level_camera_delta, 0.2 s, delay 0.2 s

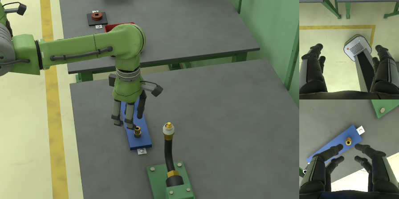R -55 905 937, 0 100 -1, -36 -1 -93, 28, tips 18 -22 147, 18 22 146, -18 22 146, -18 -22 147. L -411 792 1088, 2 100 -1, 16 -1 -99, 126, tips 18 74 147, 18 -74 147, -18 -74 147, -18 74 147. Base. Camera 979, 0 67 75, 100 0 0

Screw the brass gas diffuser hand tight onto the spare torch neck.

R502521501501500500501i500500500m500500500r500500500 L500500500 B500500500
